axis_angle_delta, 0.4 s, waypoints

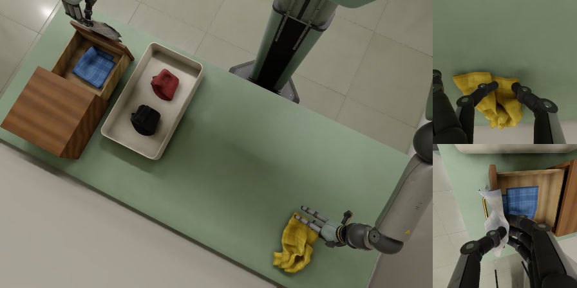R 327 -685 987, 24 0 -97, 97 0 24, 0, tips 0 -6 142, 23 11 146, 0 11 146, -23 7 146. L 630 440 814, 21 -9 -97, 31 95 -2, 22, tips 0 21 145, 23 -103 129, 0 -19 147, -23 -103 129. Base. Camera 622 -5 1783, -12 -6 -99, -46 89 0

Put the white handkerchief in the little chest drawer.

right position: 12.2 -0.4 -10.6; rotation: -0.97 -0.19 -0.13 0.5; thumb: 0.0 1.0 -0.5; index: 0.0 -0.1 0.0; middle: 0.0 -1.4 -0.6; ring: 0.0 -0.1 0.0
left position: 0.1 0.0 0.0; gripper: 2.2; thumb: 0.0 0.0 0.0; index: 0.0 0.0 0.0; middle: 0.0 0.0 0.0; ring: 0.0 0.0 0.0
base: 0.0 0.0 0.0
